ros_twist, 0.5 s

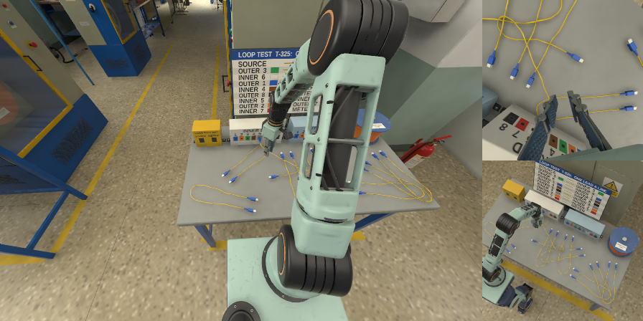R 517 -35 97, 2 1 -100, -76 65 -1, 27. Base. Camera -6 131 701, 61 -3 -79, -5 -100 0

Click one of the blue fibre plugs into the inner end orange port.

twist: {linear: {x: -0.166, y: -0.040, z: 0.001}, angular: {x: -0.02, y: 0.01, z: 1.38}}
gripper: {position: 0.027}
cmd_vel: {linear: {x: 0.000, y: 0.000}, angular: {z: 0.000}}
